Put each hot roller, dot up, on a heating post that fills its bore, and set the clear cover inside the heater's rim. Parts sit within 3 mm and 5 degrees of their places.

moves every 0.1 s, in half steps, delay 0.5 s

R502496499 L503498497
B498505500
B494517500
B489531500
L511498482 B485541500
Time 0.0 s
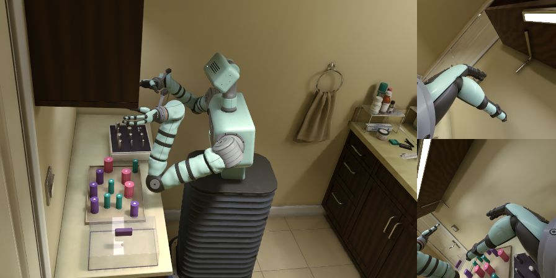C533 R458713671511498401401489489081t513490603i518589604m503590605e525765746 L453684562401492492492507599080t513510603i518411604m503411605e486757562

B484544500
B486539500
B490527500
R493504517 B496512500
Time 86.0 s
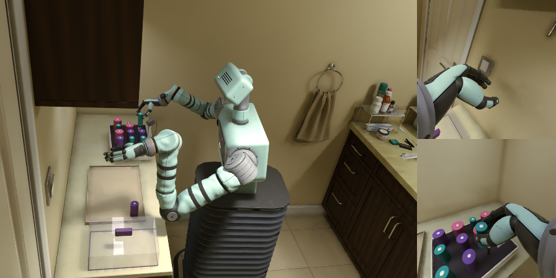C533 R453752678456572446423500563019t512522604i518554606m504553606e539762726 L445703527408533522527511596031t513483604i518439605m504439605e503764531

R502498499
R503504497499500504500
R505512497496500507500
R505514497496500505500
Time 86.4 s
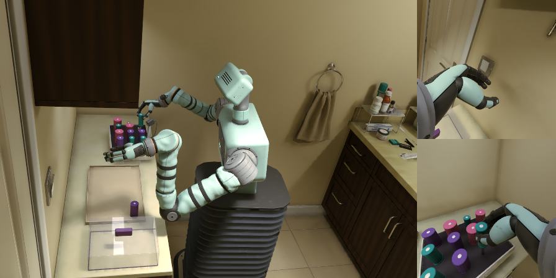C533 R453754680456572447423500564019t512522604i518554606m504553606e542763725 L445703527408533522527511596031t513483604i518439605m504439605e503764531

R502516499
R502524499
R502528499
R502532499
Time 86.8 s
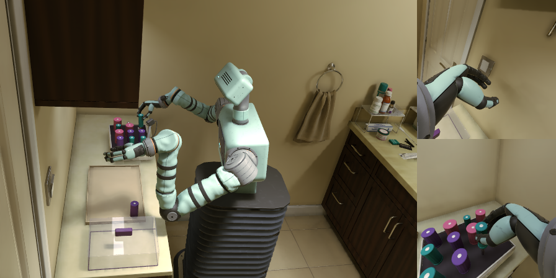C533 R453756680454570446423499564019t513522604i518554606m503553605e544766724 L445703527408533522527511596031t513483604i518439605m504439605e503764531

R502536499t500508498m501498499
R502530499
R502522499
R502510499
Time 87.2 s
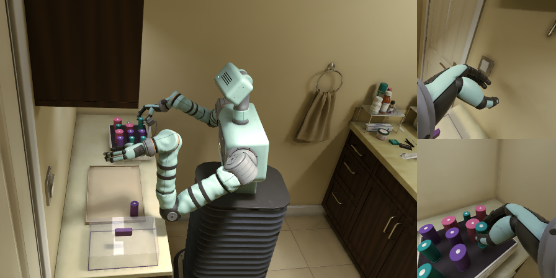C533 R453761680453570446423498564019t513522604i518554606m503553605e547770721 L445703527408533522527511596031t513483604i518439605m504439605e503764531

R502500499
hold
hold
R502496499t500504499i500497499m500499499
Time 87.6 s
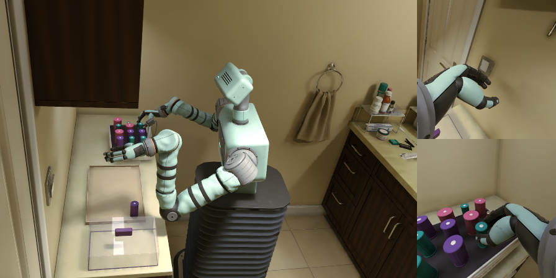C533 R453769680453570445423498564019t513522604i518554606m503553605e551774718 L445703527408533522527511596031t513483604i518439605m504439605e503764531

R502494499t500499500i500499500m500499500
R502492499i500501500m500501500
R502486499t500499500i500502500m500502500
R502468499t500498500i500503500m500503500
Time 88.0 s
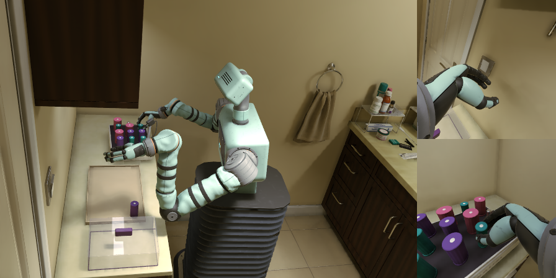C533 R453769680453570446423498564019t513522604i518554606m504553605e552774718 L445703527408533522527511596031t513483604i518439605m504439605e503764531

R502448492t500497500i500503500m500503500
R501442465499496502500t500492500i500510500m500509500
R499448434499492502500t500487500i500514499m500514500e430486500
R501464413500490500500t500485500i500516499m500516500e421494487
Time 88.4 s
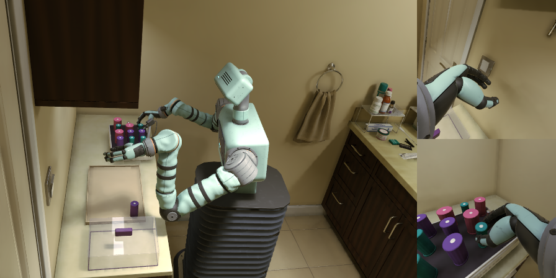C533 R453768680453570446423498564022t513520604i518555606m503555605e551774718 L445703527408533522527511596031t513483604i518439605m504439605e503764531

R500480401500486500500t500491500e422500475
R501488397500484500500e427504464
R503492397498482499500
R505496398498480499500i499500500
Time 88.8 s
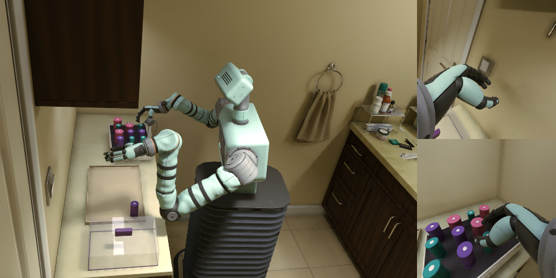C533 R453758675454569445422498562033t512515604i518562606m503561606e545770721 L445703527408533522527511596031t513483604i518439605m504439605e503764531

R505498398498480499500
R504496395498480499500
R505496396498478499500
R507496398498478499500
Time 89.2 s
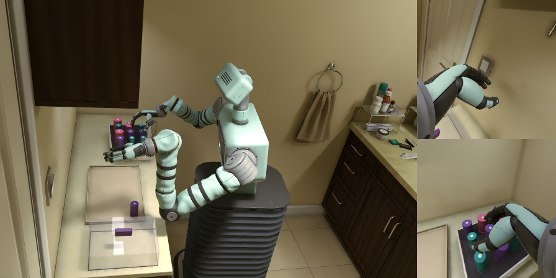C533 R453755650461569440415498553058t512504604i518575605m503574606e524770713 L445703527408533522527511596031t513483604i518439605m504439605e503764531

R509498399498478499500
R511498397498476499500
R511496397498476499500
R513498398498478499500
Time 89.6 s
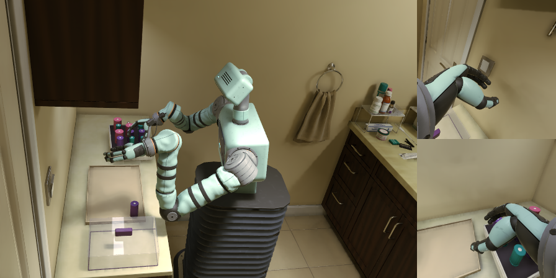C533 R453755627471569434408498539058t512504604i517575605m503574605e511772700 L445703527408533522527511596031t513483604i518439605m504439605e503764531

R515498398498478499500
R518496397498478499500
R517496399498480499500e474486435
R519498399498480499500e478484436
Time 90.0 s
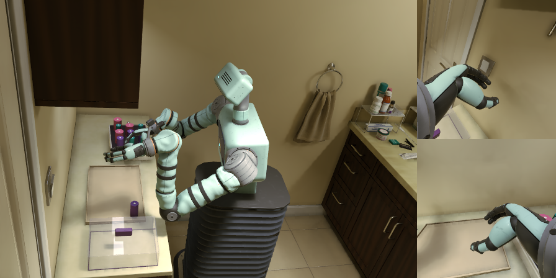C533 R455755604483569430403499523058t512504604i517574605m503574606e501772685 L445703527408533522527511596031t513483604i518439605m504439605e503764531

R521500400498482501500e485486434
R521506400498484501500e488484437
R522516404498484499500e477466454
R517536422498486499500e470458480
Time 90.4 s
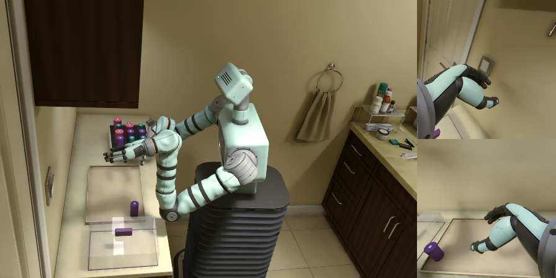C533 R459755581494569428400500507058t512504604i517574605m503574606e495770669 L445703526408533522527511596031t513483604i518439605m504439605e502764531

R511552445498490499500e486482490
R505554474498492499500e504508499
R504546495e512516509
R501526502
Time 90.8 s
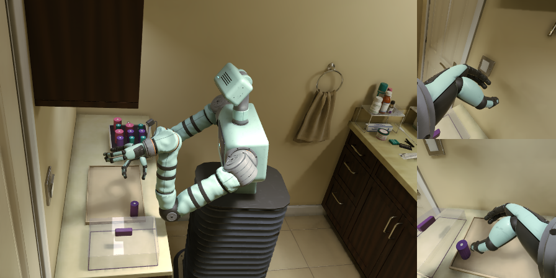C533 R463757558504569427400499494058t512504604i517574605m503574606e491765656 L445703526408533522527511596031t513483604i518439605m504439605e502764531

R501508502
hold
hold
hold
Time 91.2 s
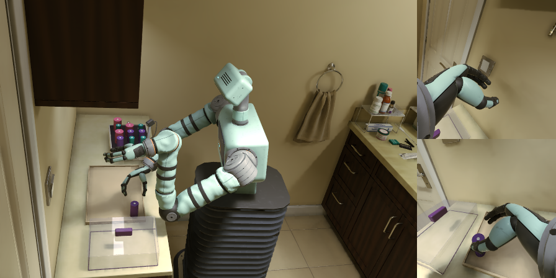C533 R465768550508568427401499488058t512504604i517574605m503574606e490764655 L445703526408533522527511596031t513483604i518439605m504439605e502764531

hold
R501496504
hold
hold
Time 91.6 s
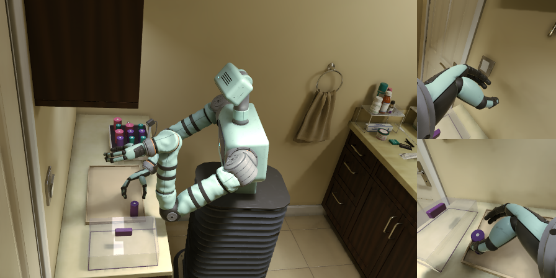C533 R465770550508568427401499488058t512504604i517574605m503574606e491765655 L445703526408533522527511596031t513483604i518439605m504439605e503764531

R503498503
hold
hold
R505516489t500506500i500494500m500494500
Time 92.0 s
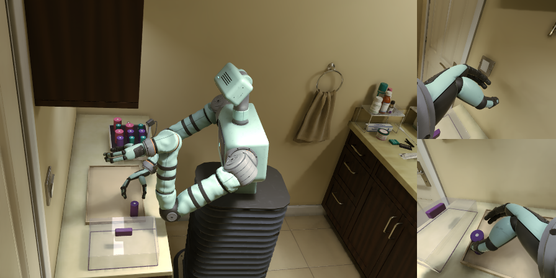C533 R464770551508568427401499488058t512504604i517574605m503574606e491765656 L445703526408533522527511596031t513483604i518439605m504439605e503764531

R508534479t500511500i500488500m500489500
R505534483500498500500t500512500i500487500m500488500
R504528493t500511500i500488500m500488500
R502514501t500510500i500495500m500494500
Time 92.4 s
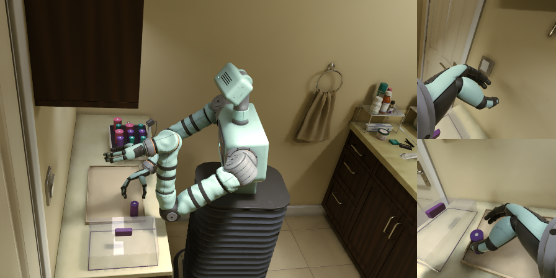C533 R464770551508568427401499488058t512504604i517574605m503574606e491765656 L445703526408533522527511596031t513483604i518439605m504439605e503764531

Rt500503500i500495500m500494500
Rt500499500i500499500m500499500
Rt500503499i500496499m500498499
Rt501509498i500494499m500497499
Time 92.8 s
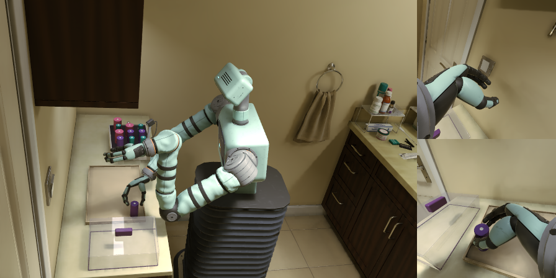C533 R465778547509568427401500487034t513516605i517561605m503562606e493767654 L445703526408533522527511596031t513483604i518439605m504439605e503764531

R502494501t501511498m500497499
R504476501t501511498i500493499m500495499
R503452503t501511498i500492498e485482494
R501426502500502500500e474466491
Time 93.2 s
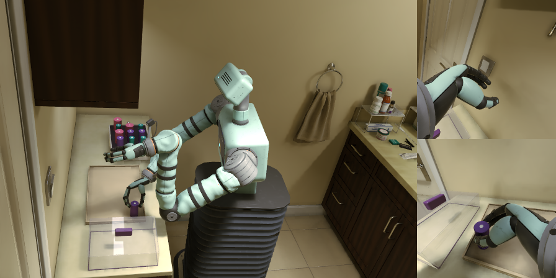C533 R465778547509568427401500488029t513517605i517559605m503558606e493768654 L445703526408533522527511596031t513483604i518439605m504439605e503764531

R501408504e458440495
R498402522500506500500e459438505
R494410544500510500500e478466513
R489434570500512500500e491494533
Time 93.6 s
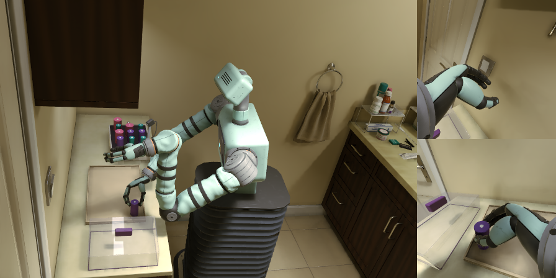C533 R465773547509568427401500488027t513518604i518558605m503558606e492766653 L445703526408533522527511596031t513483604i518439605m504439605e502764531

R484462591501514498500
R481482602501516498500
R482494605502516501500
R482498603502518501500
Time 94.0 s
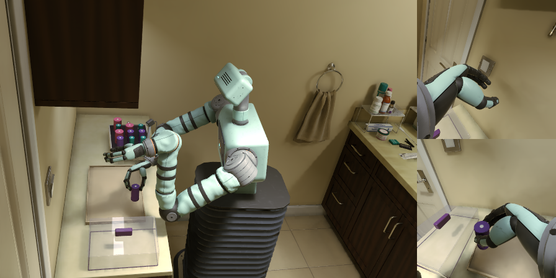C533 R464754552505568427400500492027t513518604i518557605m503557606e485756654 L445703526408533522527511596031t513483604i518439605m504439605e502764531

R480500602502520499500e515504581
R482500603502520499500
R482498605502520499500
R480500604502522499500
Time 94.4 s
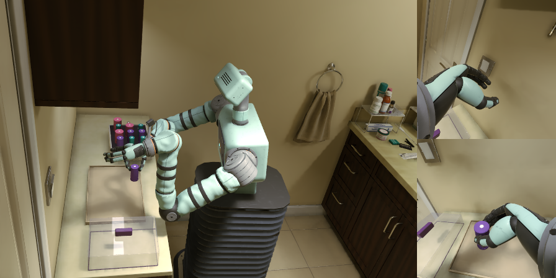C533 R461748571499568427400500502027t513518604i518557605m503557606e485757664 L445703526408533522527511596031t513483604i518439605m504439605e502764531

R480500602502522499500
R482500605502522501500
R482498603502522501500
R480498602502522499500
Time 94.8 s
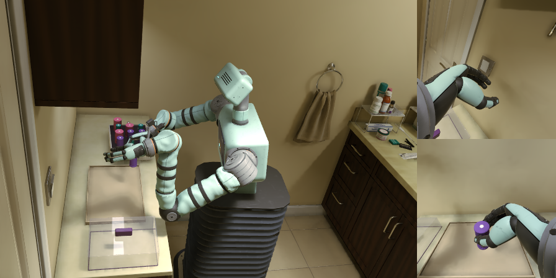C533 R456748596487569429402501519027t513518604i518557605m503557606e490758686 L445703526408533522527511596031t513483604i518439605m504439605e502764531

R480500602502522499500
R482500603502522499500
R482500603504522501500
R480498602504522501500
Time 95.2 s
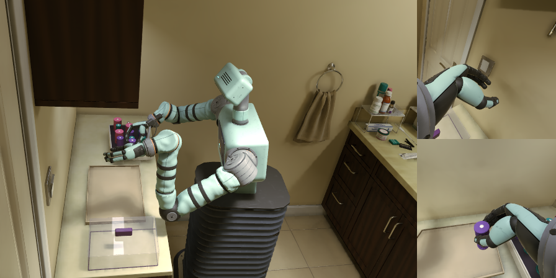C533 R451748619476570432406501534027t513518604i518557605m503557606e498757703 L445703527408533522527511596031t513483604i518439605m504439605e502764531

R481498601502520499500
R481498601502518499500
R481498601502518501500
R481498601502516501500
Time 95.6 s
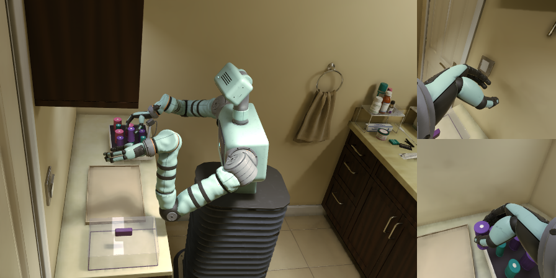C533 R447749640467571437412501547027t513518604i518557605m503557606e507754714 L445703527408533522527511596031t513483604i518439605m504439605e502764531

R481498601502514501500
R483502593502512501500
R486506581502510501500
R492518554500508500500
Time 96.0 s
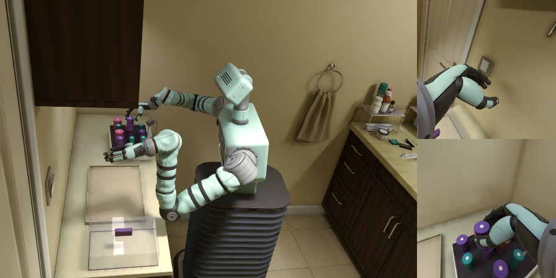C533 R441749665458571444421501561027t513518604i518557605m503557606e523749727 L445703527408533522527511596031t513483604i518439605m504439605e502764531

R496526524
R500516508
hold
hold
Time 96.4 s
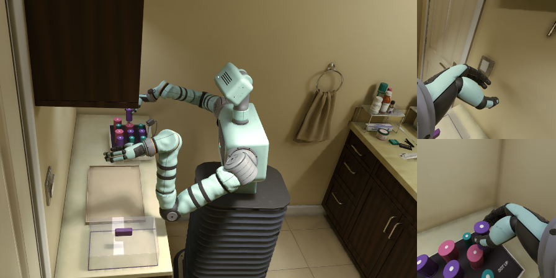C533 R437750687453572448426500567027t513518604i518557605m503557606e533747732 L445703527408533522527511596031t513483604i518439605m504439605e502764531

hold
hold
hold
R502496494
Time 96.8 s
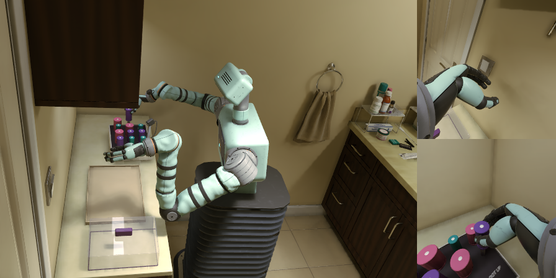C533 R436754690453572449427501569027t513518604i518557605m503557606e535750731 L445703527408533522527511596031t513483604i518439605m504439605e502764531

Re495506496
R503496497
hold
hold
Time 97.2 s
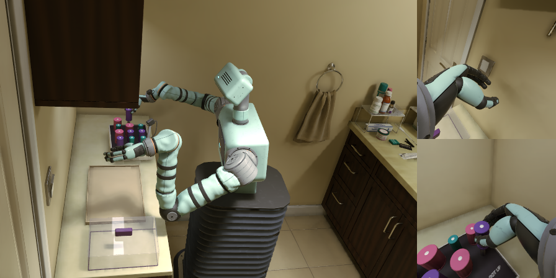C533 R436754690452572449427501569027t513518604i518557605m503557606e535750731 L445703527408533522527511596031t513483604i518439605m504439605e502764531

R504502499498500508500
R506510500496498514500
R504516499497498512500
R502518499
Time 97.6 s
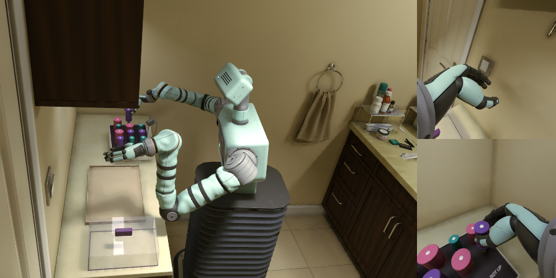C533 R436754690453572449427501569027t513518604i518557605m503557606e535751731 L445703527408533522527511596031t513483604i518439605m504439605e502764531

R502522499
R502528499
R502534499
R502536499
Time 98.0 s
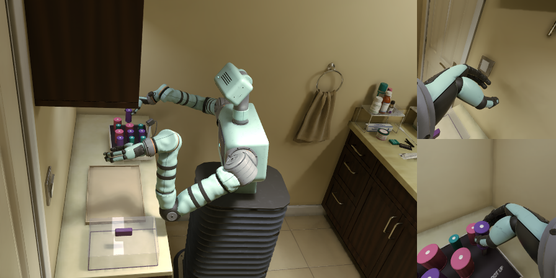C533 R437756690448567447427497568027t513518604i518557605m503557606e538756729 L445703527408533522527511596031t513483604i518439605m504439605e502764531

R502530499
R502520499
R502510499
hold
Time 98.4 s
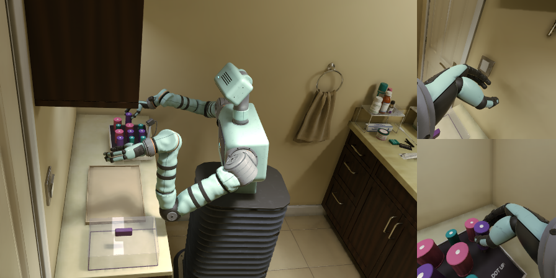C533 R437762690448567447427497568027t513518605i518557605m503557606e540759728 L445703527408533522527511596031t513483604i518439605m504439605e502764531

hold
R501494498t499509498i499494499m500497499
R501492498t500503500i500498500m500499500 L505502497
R502492499t500499500i500501500m500501500 L512518487501496496500
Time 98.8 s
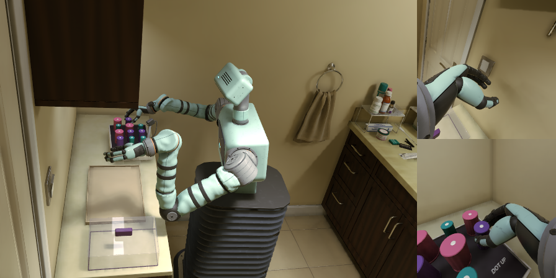C533 R437769690448567447427497568027t513518605i518557605m503557606e542763726 L445703527408533522527511596031t513483604i518439605m504439605e502764531

R502486499t501499500 L523538477503492490500
R502466499t501499500i500502500m500502500 L532560467502486484500
R504444501500502500500t500498500i500503500m500503500 L537576462503480480500e540542507
R513432522501514498500t500495500i500506500m500507500 L537580462504478476500e537540510
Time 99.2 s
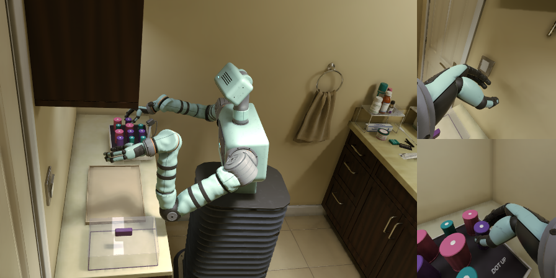C533 R437769690448567447427497568027t513518604i517558605m503557606e542763725 L445703527408533522527511596031t513483604i518439605m504439605e502764531

R524430542499526498500t500494500i500507500m500509500 L533578463505476472500e533532517
R530450556498532499500t500496500i500506500 L530574467505474472500e530528520
R533472563500536500500 L529576470503474472500e533528517
R534488565501536498500 L528582472503476472500e536530514
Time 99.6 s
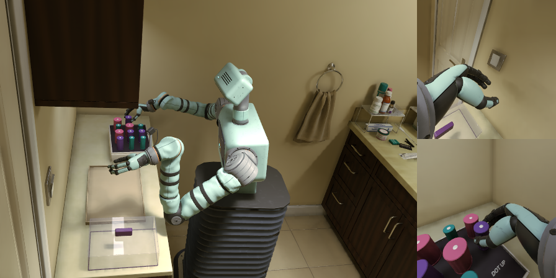C533 R437764690448567448427497568031t513516605i518559605m503559606e541761726 L450714521410541515520507598031t513483604i518439605m504439605e507770532

R532494565499536498500 L524584473505476472500e539528509
R534496565499538498500 L519586476504478476500
R536498568501536498500 L515584481503482480500
R531498560501528498500 L511570489504488486500
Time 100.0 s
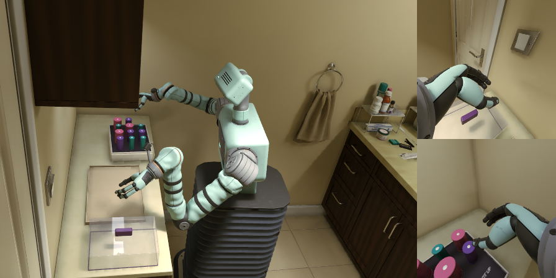C533 R442752702438567460445498583044t513511605i518567605m503568606e543754731 L458735512420560499500502600031t513483604i518439605m504439605e517780536

R526498550500520500500 L508552494502494492500e536516489
R515498529500512500500 L505528497e522510487
R506496508
hold
